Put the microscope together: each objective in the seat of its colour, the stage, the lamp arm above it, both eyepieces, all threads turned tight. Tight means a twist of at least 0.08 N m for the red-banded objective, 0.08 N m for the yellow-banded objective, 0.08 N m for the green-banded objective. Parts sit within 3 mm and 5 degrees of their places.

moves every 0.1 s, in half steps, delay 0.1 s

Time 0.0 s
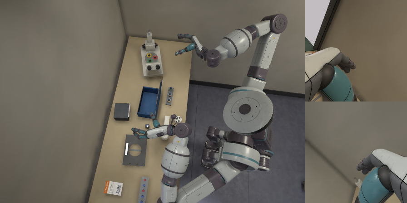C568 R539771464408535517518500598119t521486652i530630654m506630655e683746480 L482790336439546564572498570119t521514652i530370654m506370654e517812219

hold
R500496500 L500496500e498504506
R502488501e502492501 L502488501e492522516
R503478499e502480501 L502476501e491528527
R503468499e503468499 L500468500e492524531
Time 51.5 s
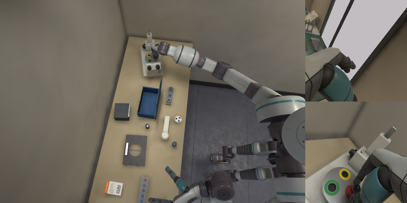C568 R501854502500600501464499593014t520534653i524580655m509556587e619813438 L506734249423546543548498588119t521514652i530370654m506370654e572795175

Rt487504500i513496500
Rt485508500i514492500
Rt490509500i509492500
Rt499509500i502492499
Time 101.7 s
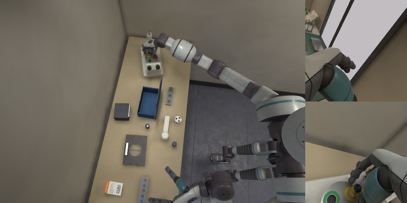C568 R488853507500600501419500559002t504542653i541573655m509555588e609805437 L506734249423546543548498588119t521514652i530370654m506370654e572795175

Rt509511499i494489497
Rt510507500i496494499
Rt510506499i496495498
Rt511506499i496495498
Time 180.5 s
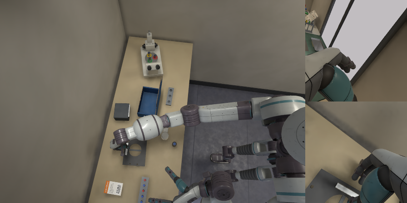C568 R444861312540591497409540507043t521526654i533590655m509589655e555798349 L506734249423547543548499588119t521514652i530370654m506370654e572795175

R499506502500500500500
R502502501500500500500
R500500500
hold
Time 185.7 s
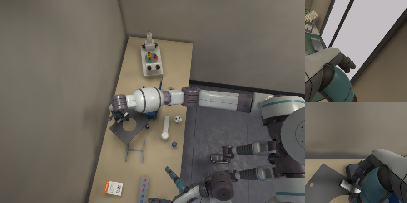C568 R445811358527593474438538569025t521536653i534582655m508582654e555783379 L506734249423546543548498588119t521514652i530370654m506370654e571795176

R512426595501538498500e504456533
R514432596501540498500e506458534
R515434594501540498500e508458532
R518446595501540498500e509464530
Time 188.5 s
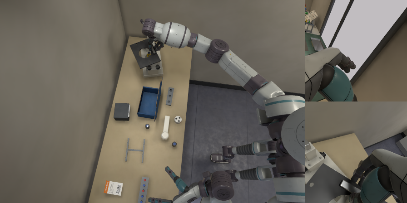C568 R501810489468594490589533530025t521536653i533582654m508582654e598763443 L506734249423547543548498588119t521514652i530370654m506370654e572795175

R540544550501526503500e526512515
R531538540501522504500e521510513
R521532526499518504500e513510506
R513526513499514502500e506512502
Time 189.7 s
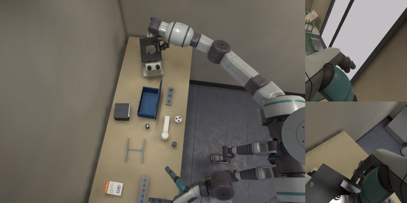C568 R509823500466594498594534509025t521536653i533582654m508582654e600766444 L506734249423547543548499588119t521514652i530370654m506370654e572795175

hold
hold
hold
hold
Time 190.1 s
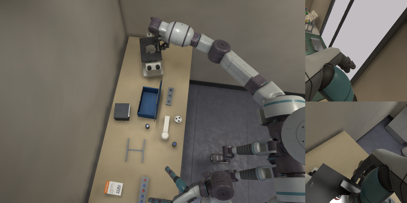C568 R509823500466594499594534509025t521536653i533582654m508582654e601766445 L506734249423547543548499588119t521514652i530370654m506370654e572795175

R504502508497498503500
R508512515
R507520517497498503500
R504526512497500503500
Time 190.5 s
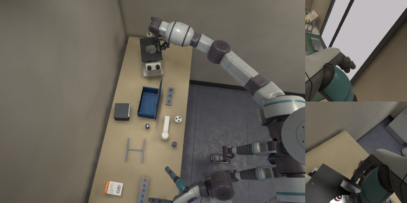C568 R510826503466594496593534509025t521536653i533582654m508582654e600767444 L506734249423547543548499588119t521514652i530370654m506370654e572795175

R503528505
R501530503
R500528500
R500528500
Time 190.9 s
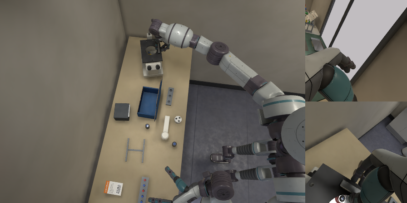C568 R510833503466594496593535509025t521536653i533582654m508582654e599769443 L506734249423547543548499588119t521514652i530370654m506370654e572795175

R501522498
R500514500
hold
R503498499
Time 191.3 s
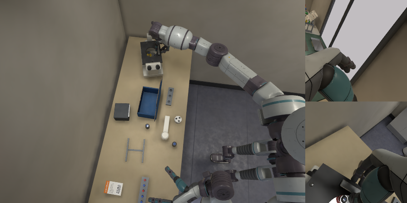C568 R510837504466594496593535509025t521536653i533582654m508582654e598771442 L506734249423547543548499588119t521514652i530370654m506370654e572795175

hold
hold
R500494500
Rt503534487i497479493m500484493
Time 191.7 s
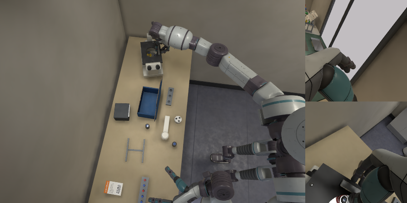C568 R510837503466594496593535509025t521536653i533582654m508582654e599771443 L506734249423547543548499588119t521514652i530370654m506370654e572795175

hold
R501498498
R501502498501500504500
R501504498
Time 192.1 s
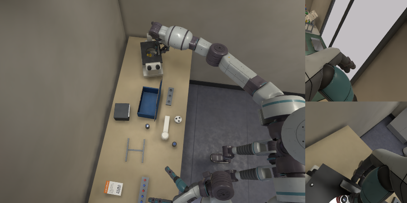C568 R510838503465594496593535509025t521536653i533582654m509582654e599772443 L506734249423547543548498588119t521514652i530370654m506370654e572795175

R501502498503500503500
R499502497
R501504498
R501504498
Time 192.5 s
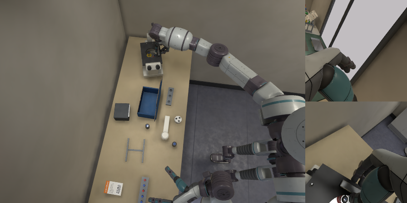C568 R510840503465594497593535510025t521536653i533582654m509582654e600773443 L506734249423547543548499588119t521514652i530370654m506370654e572795175

R502504501
R502504501
R500506500
R499506497
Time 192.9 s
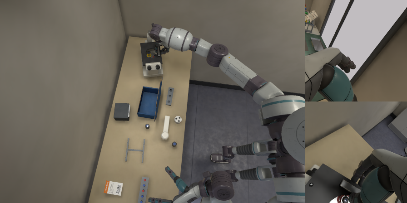C568 R510842503465594497593535509025t521536653i533582654m509582654e600774443 L506734249423547543548499588119t521514652i530370654m506370654e572795175

R499506497
R499502497
R501500498
hold
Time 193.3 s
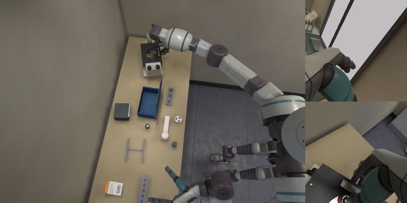C568 R510843503465594498593535509025t521536653i533581654m509582654e600774443 L506734249423547543548499588119t521514652i530370654m506370654e572795175

hold
hold
R499500497500500500500t501517495i499490497m499492497
R499498497t501500500i500499500m500499500
Rt500499500i500501500m500501500
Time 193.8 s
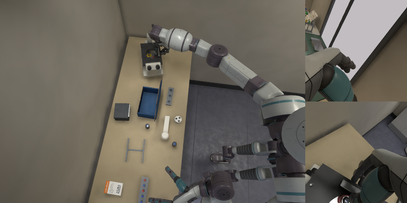C568 R510843503465594498593535509027t521535653i533582655m509582654e599774442 L506734249423547543548499588119t521514652i530370654m506370654e572795175

R498496499
Rt499500500i500501500m500501500
R498498499
Rt500496500i500504500m500504500
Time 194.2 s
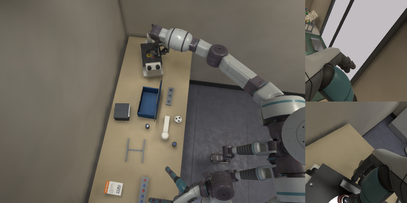C568 R510843503465594498593535509031t521534653i533585655m509585654e599774442 L506734249423547543548498588119t521514652i530370654m506370654e572795175

Rt500493500i500506500m500507500
Rt500494500i500506500
Ri500502500m500502500
Ri500499500m500498500
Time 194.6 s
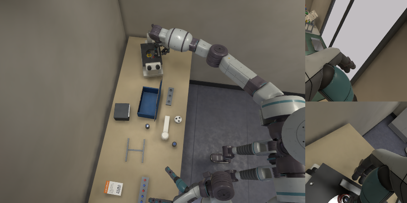C568 R510843503465594498593535509042t521527653i533590655m509590654e599774442 L506734249423547543548498588119t521514652i530370654m506370654e572795175

R502502501
hold
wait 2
R500482500t500497500i500503500m500504500
R500462500t500493500i500507500m500507500
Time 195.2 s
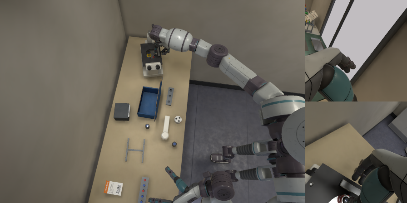C568 R510843503465594498593535509041t521527653i533589655m509589654e600774443 L506734249423547543548498588119t521514652i530370654m506370654e572795175

R501450498506494502500m500507500e523478520
R502452494511486504500
R507456485518478504500
R508458475521472505500
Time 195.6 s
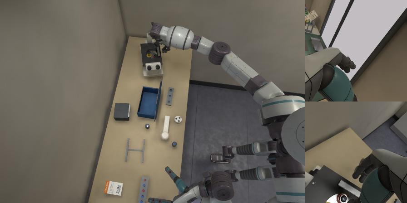C568 R510833502464593500592536517055t521521653i533596655m509596654e608770448 L506734249423546543548498588119t521514652i530370654m506370654e572795175

R513462462525470506500
R515462450525468506500
R519460437523468506500
R521462427524468504500
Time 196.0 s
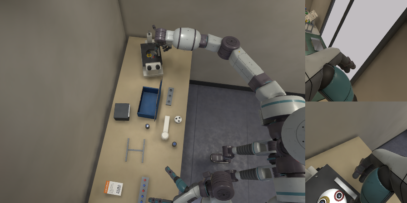C568 R512825494459591509584534543055t521520653i533596655m509596654e624768456 L506734249423546543548498588119t521514652i530370654m506370654e572795175

R522462417524470504500
R523466408525468502500e553480518
R525466401523468501500e542478514
R525468395523468499500
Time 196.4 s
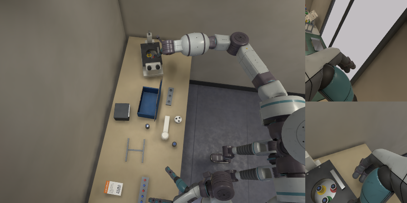C568 R517817477454587516570525566055t521520653i533596655m509596654e635764460 L506734249423546543548498588119t521514652i530370654m506370654e572795175

R526470393523468499500
R525474390522466499500
R524476392522466499500
R522480391522466497500
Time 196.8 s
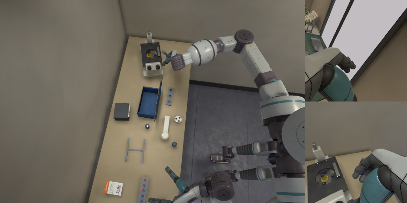C568 R522811455450585519553512584055t521520653i533596655m509596654e639763461 L506734249423546543548498588119t521514652i530370654m506370654e572795175

R520484397520466496500
R517490400520466496500e494500500
R516494404518464498500
R513496407518464498500
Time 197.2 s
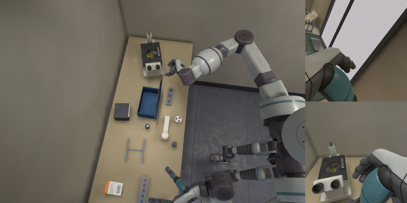C568 R526807434447582520531497595055t521520653i533596655m509596654e638763461 L506734249423546543548498588119t521514652i530370654m506370654e572795175

R511502411518464496500
R510506415518464496500
R507510416518464498500
R505514417518464498500
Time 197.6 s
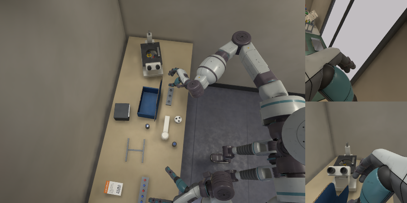C568 R528807415445582517505484599055t521520653i533596655m509596654e634766460 L506734249423547543548498588119t521514652i530370654m506370654e572795175

R502520418516464495500e475512492
R500524418516464495500e472512490
R497530416519464494500e465520486
R495538416520464492500e460528482
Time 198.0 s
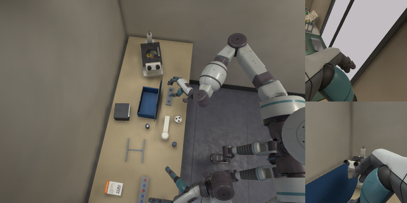C568 R528812398444582513480471594055t521520653i533596655m509596654e628770457 L506734249423547543548499588119t521514652i530370654m506370654e572795175

R490544410520466492500e449532476
R489554408520466490500e441538469
R485560406522468486500e431540460
R483566408523472482500e425542453
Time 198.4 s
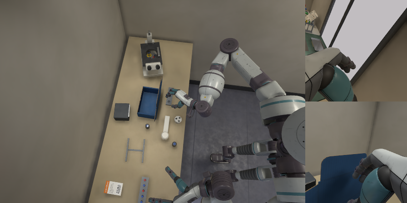C568 R526822379447584512456460580055t521520653i533596655m509596654e616777451 L506734249422547543548499588119t521514652i530370654m506370654e571795175

R479564413524474481500e422540448
R481564418524476479500e425534447
R482558428525478477500e431526447
R483548439523480476500e439516450
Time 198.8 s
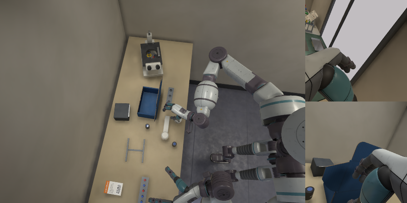C568 R523835362457588518436456563055t521520653i533596655m509596654e600785440 L506734249423547543548498588119t521514652i530370654m506370654e571795175

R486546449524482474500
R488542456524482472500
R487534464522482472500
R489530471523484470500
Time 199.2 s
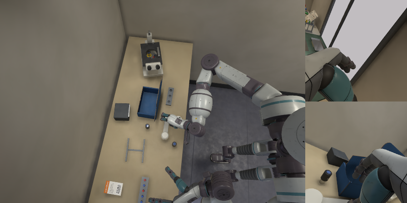C568 R520845351473591531419461545055t521520653i533596655m509596654e589787431 L506734249422547543548499588119t521514652i530370654m506370654e572795175

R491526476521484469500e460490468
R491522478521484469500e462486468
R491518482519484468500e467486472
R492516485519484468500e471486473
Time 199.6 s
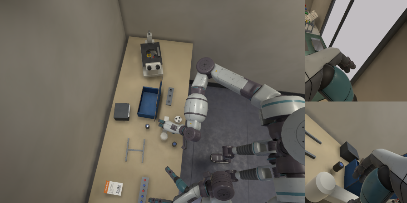C568 R519850347487590542409473531055t521520653i533596655m509596654e581785424 L506734249422547543548499588119t521514652i530370654m506370654e571795175

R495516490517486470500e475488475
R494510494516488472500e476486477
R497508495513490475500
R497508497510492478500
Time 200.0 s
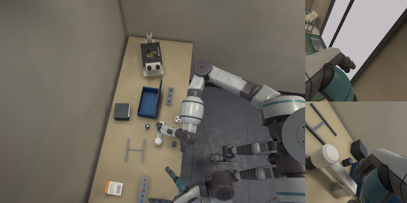C568 R518853346502585552403490520055t521520653i533596655m509596654e576782419 L506734249423547543548499588119t521514652i530370654m506370654e572795175

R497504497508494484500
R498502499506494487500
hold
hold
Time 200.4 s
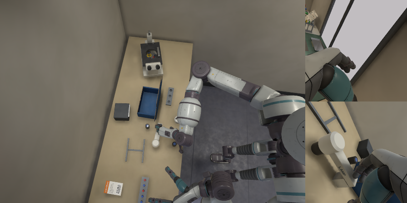C568 R518854346509582557401500515055t521520653i533596655m509596654e574781417 L506734249423547543548498588119t521514652i530370654m506370654e572795175

R500500500
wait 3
R489490490497500501500
R475480479497500503500
R453484463497500503500
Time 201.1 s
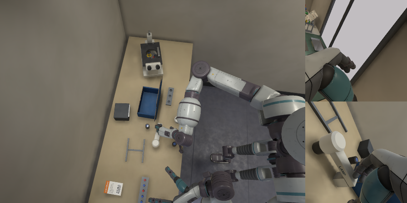C568 R517852345508582556401500515055t521520653i533596655m509596654e573781416 L506734249423546543548499588119t521514652i530370654m506370654e572795175

R441500450499504504500e462502445
R440504446499508502500e455504432
R449502451503510499500
R466508469503508497500
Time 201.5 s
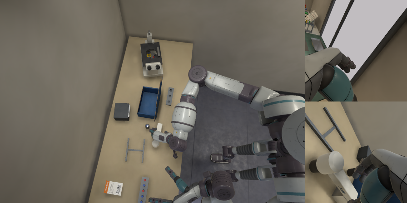C568 R506852335510583555402499519055t521520653i533596655m509596654e565782404 L506734249422547543548499588119t521514652i530370654m506370654e571795175

R481516487503506499500
R494514498500504500500
R500504500500502500500
R502500501
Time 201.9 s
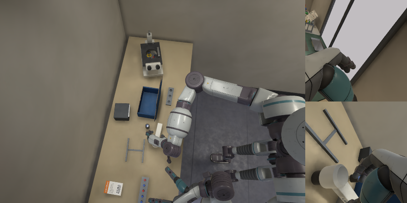C568 R502854332513582556403500524055t521520653i533596655m509596654e563784399 L506734249423547543548499588119t521514652i530370654m506370654e571795175

hold
hold
hold
R501512503
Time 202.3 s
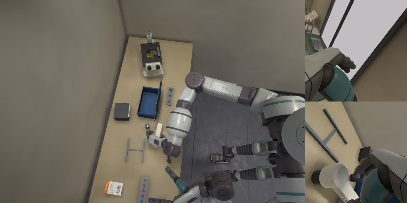C568 R502854332513582556403500523055t521520653i533596655m509596654e564784400 L506734249423546543548498588119t521514652i530370654m506370654e572795175

R503526505
R503534510
R501532509499498502500t501503500i500498500m500498500
R500526506t501506500i500494500m500495500e504506506
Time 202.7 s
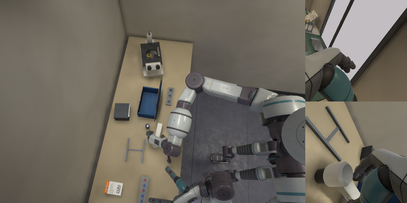C568 R503859334513582556403500523055t521520653i533596655m509596654e565787400 L506734249423547543548498588119t521514652i530370654m506370654e571795175

R503522505e503502503
Rt500504500i500494500m500495500
R499504502t500503500i500494500m500495500
R500502500t500503500i500494500m500495500
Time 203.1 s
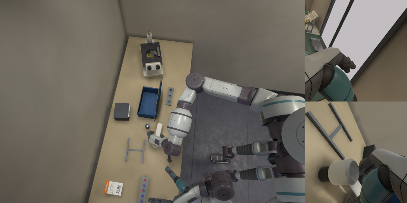C568 R503862334512582556403499523043t522526653i533589655m509590654e565787400 L506734249423546543548499588119t521514652i530370654m506370654e572795175

Rt500503500i500494500m500495500
Rt500504500i500494500m500495500
Rt500504500i500494500m500495500
Rt500499500i500499499m500495500
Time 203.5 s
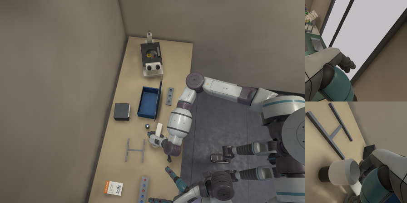C568 R503863334512582556403499523034t522529653i533583655m509584654e565787400 L506734249423546543548498588119t521514652i530370654m506370654e572795175

Rt500502500i500497499m499500500
Rt501515497i499491498m499495498
Rt502530492i498484496m499489495
Rt503538487i497480494m499483493
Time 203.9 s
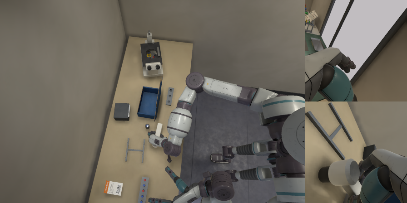C568 R503863334512582556403499523031t522530653i534581655m509582654e565787400 L506734249423547543548498588119t521514652i530370654m506370654e572795175

Rt504537487i498480493
Rt504538487i498479493m499483493
hold
R500498500
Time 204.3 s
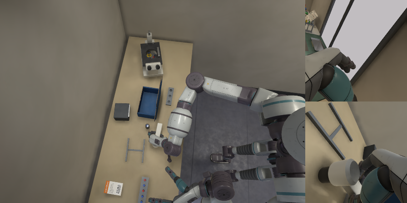C568 R503863334512582556403499523029t521531653i534581655m508581654e565787401 L506734249423546543548499588119t521514652i530370654m506370654e572795175

R500488500
R500478500
R498470499
R500468500
